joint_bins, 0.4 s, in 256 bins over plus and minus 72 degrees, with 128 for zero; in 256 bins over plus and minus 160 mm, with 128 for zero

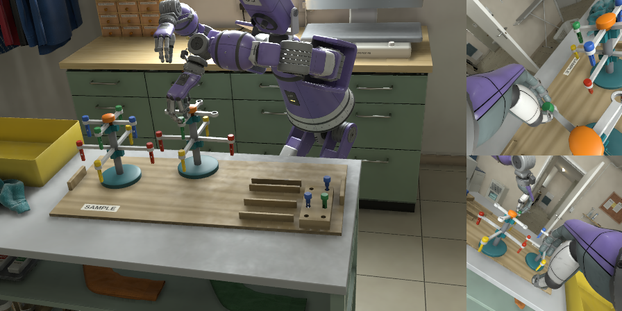R joints 149 109 -78 127 119 -69 -9, 354 -323 305, 31 22 -93, 76 53 38, 46, tips 15 16 124, 24 77 125, 6 77 125, -10 40 66. L joints 144 21 -96 93 77 -82 77, 575 2 244, 1 -1 -100, -100 -6 -1, 14, tips 15 -32 124, 23 -62 125, 6 -60 125, -11 -43 56. Torso joints 382. Base. Camera 1511 1238 934, -59 -65 -48, -70 71 -9

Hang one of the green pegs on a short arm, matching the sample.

128 128 128 128 128 128 128 121 128 128 128 128 128 128 128 128 128 128 128 128 128 128 128 128 128 128 127 46 128 137 130 129 123 129 128 122 130 128 128 128 128 128 128 128
